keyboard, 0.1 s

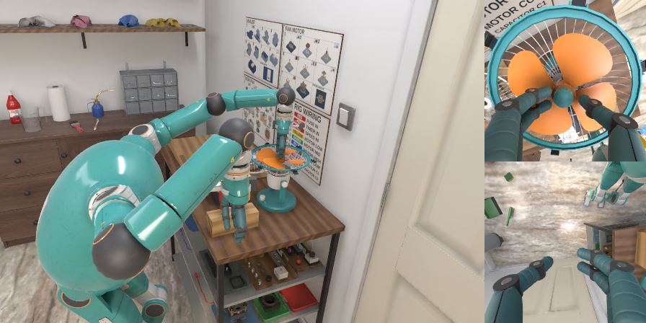R -1 490 631, 1 100 0, -29 0 96, 36, tips 0 -27 145, 12 26 147, -12 26 146. L 178 578 1262, 0 100 1, -9 1 -100, 40, tips 0 29 146, 12 -28 147, -12 -28 147. Base. Camera 821, 1 44 90, 100 -3 0

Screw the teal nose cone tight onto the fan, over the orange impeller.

L> q12
